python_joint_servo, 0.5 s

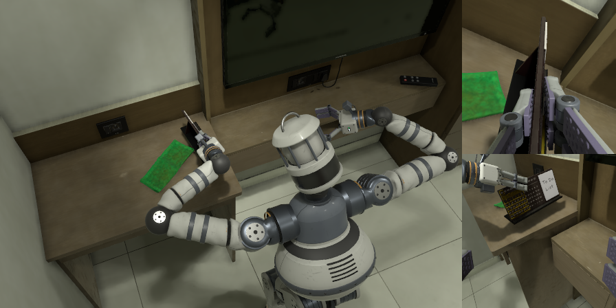R joints 154 93 81 138 127 43 -7, 344 -153 221, 46 82 -36, 84 -53 -13, 120. L joints 133 67 85 138 44 74 102, 499 232 148, 89 -1 -46, 19 -91 37, 10. Torso joints 366. Camera -495 500 1462, 55 -21 -81, -37 -93 -1
right.servo_j([2.685, 1.623, 1.415, 2.417, 2.224, 0.757, -0.119])
right.gripper.move(0.120)
left.servo_j([2.328, 1.171, 1.481, 2.403, 0.769, 1.290, 1.786])
left.gripper.move(0.010)
torso.move(0.366)

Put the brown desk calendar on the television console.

right.servo_j([2.685, 1.624, 1.415, 2.418, 2.223, 0.758, -0.119])
left.servo_j([2.311, 1.135, 1.473, 2.350, 0.877, 0.958, 1.559])
left.gripper.move(0.000)
